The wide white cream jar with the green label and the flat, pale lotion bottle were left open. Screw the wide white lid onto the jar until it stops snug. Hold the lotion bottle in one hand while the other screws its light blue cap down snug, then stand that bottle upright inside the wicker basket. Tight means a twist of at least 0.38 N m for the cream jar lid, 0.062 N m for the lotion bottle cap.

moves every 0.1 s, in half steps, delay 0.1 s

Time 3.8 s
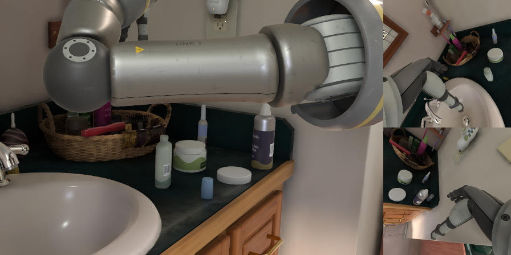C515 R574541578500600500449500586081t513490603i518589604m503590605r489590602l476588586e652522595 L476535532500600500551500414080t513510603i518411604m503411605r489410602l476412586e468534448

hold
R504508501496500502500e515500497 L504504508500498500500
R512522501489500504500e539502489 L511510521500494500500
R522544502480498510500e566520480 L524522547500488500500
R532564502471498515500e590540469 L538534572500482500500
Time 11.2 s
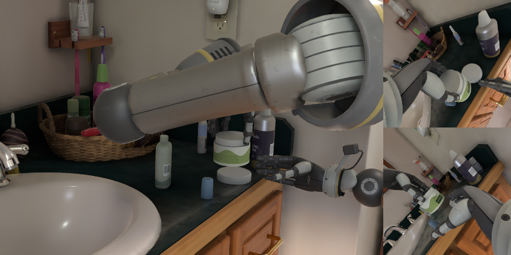C515 R543597549402502482482500598081t513490603i518589604m503590605r489590602l476588586e657606494 L528582555501600501568500427058t514492605i518422607m503422605r489425602l477425592e477558494

L536486477497454500500e518366582
L533494480497458500500t500466492i499514501r501504500e531390572
L537508485498462499500e540428566
L536524490500468500500e542462557
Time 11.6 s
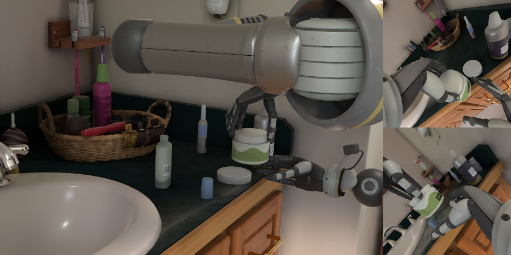C515 R543597549402502482482500598081t513490603i518589604m503590605r489590602l476588586e657606494 L536580551500600500588500452058t513492605i518422607m503422605r489425602l477425592e481533512

L530536498500476500500e540484546
L524540501500482500500e533492536
L519538502498486499500e528492529
L512528501498490499500e520492520
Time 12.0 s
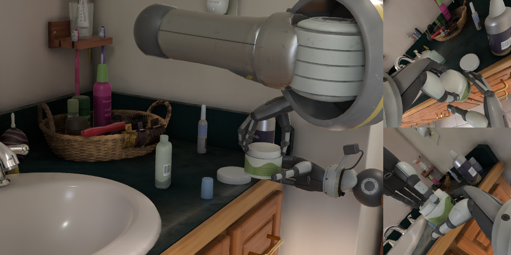C515 R543597549402502482482500598081t513490603i518589604m503590605r489590602l476588586e657606494 L542587550500600500595500468058t513492605i518422607m503422605r490425602l477425592e490528522

Le510494510
L502502501
L500500500
hold
hold
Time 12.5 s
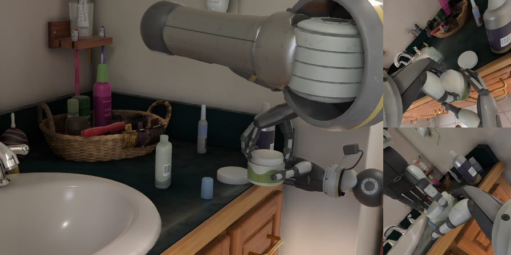C515 R543597549402502482482500598081t513490603i518589604m503590605r489590602l476588586e657606494 L543590550500600500596500471058t513492605i518422607m503422605r490425602l477425592e492527525

R496500502
R493502502t500502501i500498501m500498500r500498500l500499501
Rt500505501i500495501m500495500r500495500l500497502 Lt499466492m502518498
Rt500504501m500495500
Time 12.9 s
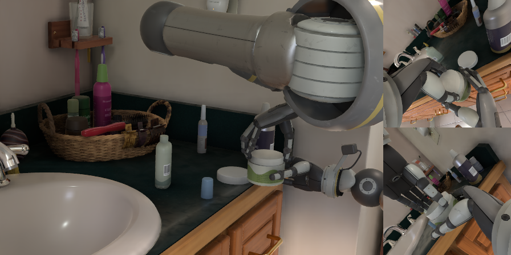C515 R542597550402502482482500598081t513491604i518588605m503589605r490589602l476587586e656607495 L543590550500600500596500471058t513492605i518422607m503422605r490425602l477425592e492527525

Rt500504500i500495500m500495500r500495500l500497502
Rt500506500i500495500m500495500r500495500l500497502
Ri500495500m500495500r500495500l500496502
Rt500506500i500495500m500495500r500495500l500496502
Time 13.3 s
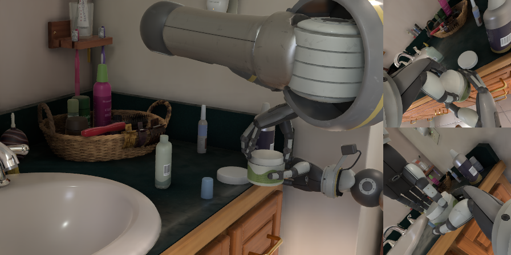C515 R542597550402502482482500598071t513498604i518581605m503582605r490582602l476583589e656607495 L543590550500600500596500471058t512493605i518422607m504422605r490425602l477425592e492527525

Rt500503500i500501500m500495500r500495500l500496502
Rt500501500i500501500m500495500r500495500l501496502
Rt500509501i500495501m500499500r500499500l501495502 Lt502466492
Rt500524500i500487501m500495500r500498500
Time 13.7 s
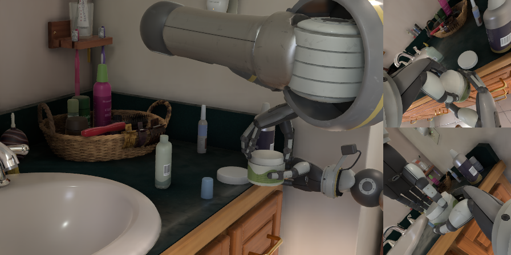C515 R542597550402502482482500598068t513498604i518581605m503578605r489578602l477578591e656607495 L543590550500600500596500471058t511493605i518422607m504422605r490425602l477425592e492527525

Rt501538496i500480500m500492500r500496500
Rt502540493i499479499m500489499r500494500
hold
Rt502538493 Lt502474496i498510501m500513499r500503500
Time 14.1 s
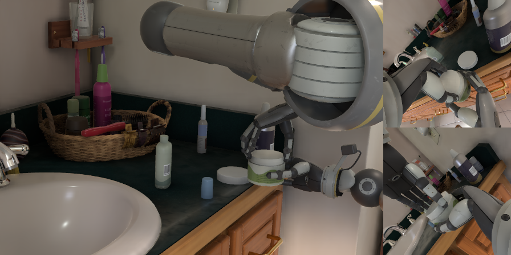C515 R542597550402502481481500598064t513502605i518578605m503578605r489578602l477575592e656607495 L543590550500600500596500471058t512493605i518422607m504422605r490425602l477425592e492527525

Lt501491500i499503501m500505500r500501500l500499500
Rr501494500 Lt500501500i500499500m500499500r500499500
hold
Lm500499500r500499500l500499500
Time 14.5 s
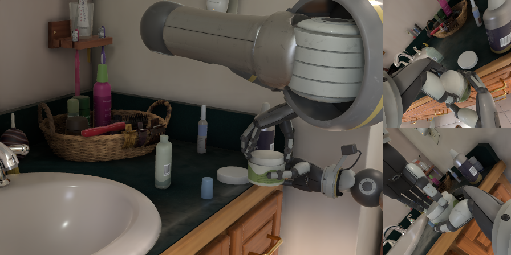C515 R542597550402502481481500598064t513502604i517578605m503578605r489578602l477575592e656607495 L543590550500600500596500471062t512495605i518421607m504421606r490424602l477424591e492527525

Lt500499500i500499500m500499500r500498500l500499499
Lt500502500i500497499m500497500r500496500l500497499
Lt500506500i499495499m500494500r500493500l500493497
Lt501513499i499492498m500491500r500491500l499491496
Li499490497l499493497
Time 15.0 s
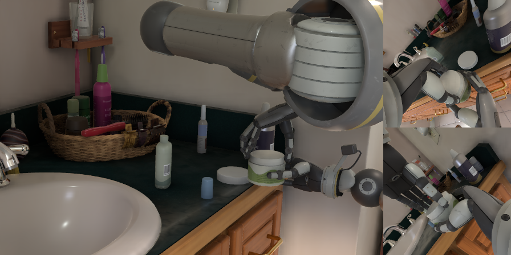C515 R542597550402502482482500598064t513502604i517578605m503578605r489578602l477575592e656607495 L543590550500600500596500471067t512498605i519419607m504417606r490420602l478422591e492527525

Lt501506499i500494498m500497500l499495498
hold
L500498500t500502500m500499500r500497500l500496498
L500484500r500496500e503474500
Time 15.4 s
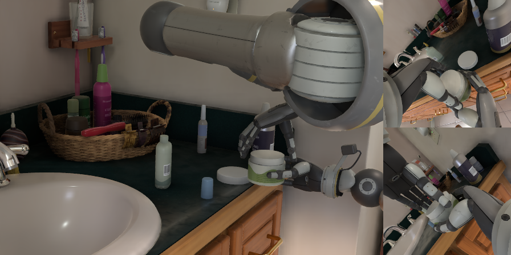C515 R542597550402502482482500598064t513502604i517578605m503578605r489578602l477575592e656607495 L543590550500600500596500471080t513508604i518411604m504411606r490414602l477416588e492527525

L498470506e506444499
L483466532502504501500t500501500e502422491
L462472562500508500500e492438481
L447494585500508500500e485474481
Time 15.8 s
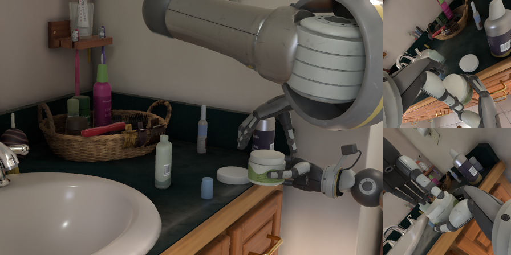C515 R543597550402502482482500598064t513502604i517578605m503578605r489578602l477575592e656606495 L542585553500600500595500470080t513510603i518411604m504410606r490410602l477412586e493517525

Rt500538494r500493501 L445520591500508500500e487506490
L457552575500508500500e496530502
L471574551
Ri500480500r501494500 L483570525
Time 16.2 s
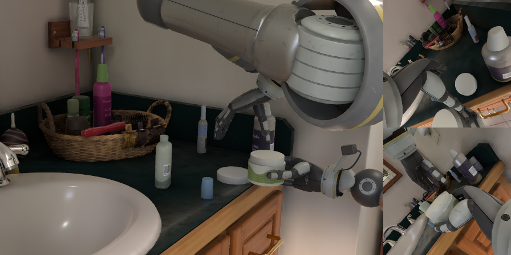C515 R542597550402502482482500598064t513502604i517578605m503578605r489578602l477575592e656606495 L531588570500600499593500464080t513511603i518411604m504410606r490410602l477412586e491516522

L493548509503502500500e498542503
L500522503
L501508498500500500500
hold
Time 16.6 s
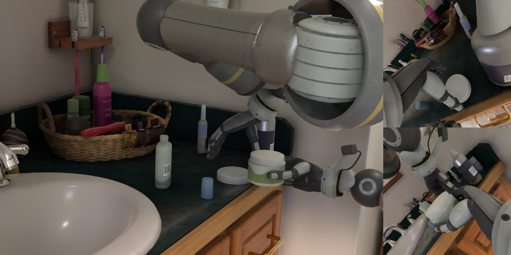C515 R542597550402502482482500598064t512502604i517578605m503578605r489578602l477575592e656607495 L529599574500600500593500463080t513511603i518411604m504410606r490410602l477412586e491525524

hold
hold
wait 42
L500502500
L500516500
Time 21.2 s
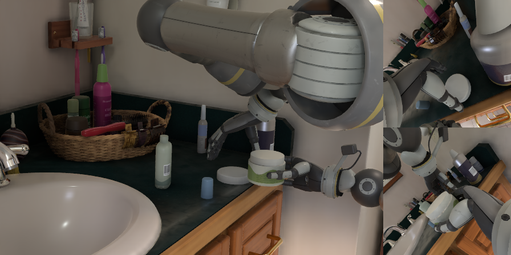C515 R542597550402502482482500598064t512502604i517578605m503578605r489578602l477575592e656606495 L529599574500600500593500463080t513511603i518411604m504410606r490410602l477412586e491525524

L500532500
L500538500
L500534500
L500522500
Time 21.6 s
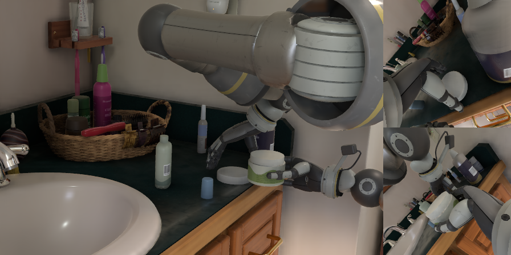C515 R542597550402502482482500598064t512502604i517578605m503578605r489578602l477575592e656606495 L529606574500600500593500463080t513511603i518411604m504410606r490410602l477412586e491528524

hold
hold
Lt500494501i500505501m500502499r500502500l500501501
Lt500491501i500508501m500505499r500505500l500503502
Lt500491501i500507501m500505500
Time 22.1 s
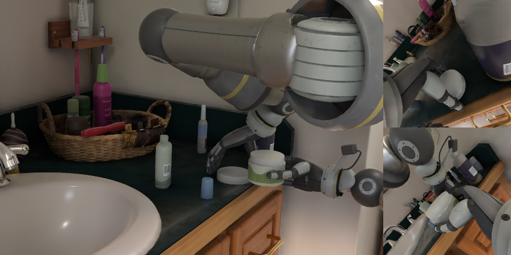C515 R542597550402502482482500598064t512502604i517578605m503578605r489578602l477575592e656606495 L529607574500600500593500463080t513508604i518414605m504411605r490411602l477413586e492530525

Rt502538494i500479500m501490500r500494500 Lt500494500i500505500m500506500r500505500l500503502
Lt500494500i500505500m500506500r500505500l500503502
Lt500499500i499500500m500505500r500505500l500504502
Li500499500m500505500r500505500l500504502
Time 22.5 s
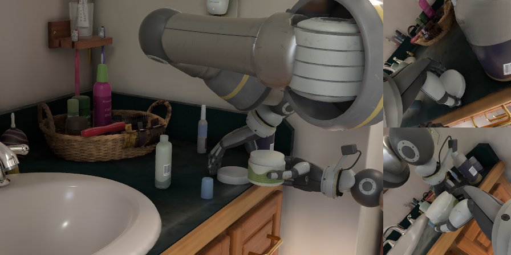C515 R542597550402502482482500598064t512502604i518578605m503578605r489578602l477575592e656606495 L529607574500600500593500463068t513501604i518420605m504419605r490418602l477417589e492530525

Lt500496500i500502500m500501500r500505500l500505502
Lt500481500i500510501m500503500r500506500l500505502
Lt501467497i500517501m500507500
Lt502460493i499522500m500511500
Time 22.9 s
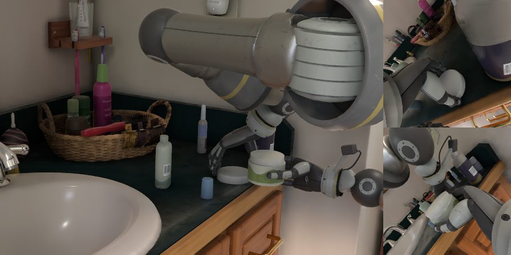C515 R542597550402502482482500598064t512502604i518578605m503578605r489578602l477575592e656606495 L529607574500600500593500463067t513500604i518420605m504420605r490423602l477422591e492530525

Lm500512500r500505500
L500498500t502462493i499523499m500513499r500506500l500501500
L500488500
R499498502 L500472500r501506500e498478499
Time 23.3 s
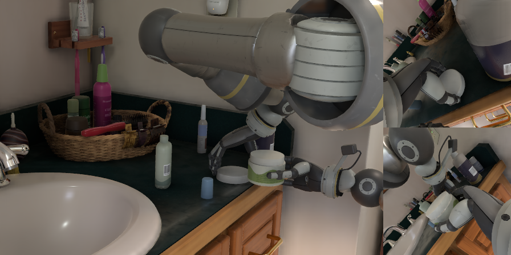C515 R542597550402502482482500598064t512502604i518578605m503578605r489578602l477575592e656606495 L529607574500600500593500463064t513497605i518420605m503420605r489424602l477425592e492530525

R495494509e488502499 L500444500500498500500e496462495
R491488521e476506502 L500420500500494500500e495452491
R487482530e467510507 L502404497500492500500e496446489
R483480538e459512514 L506400495500490500500e499444492
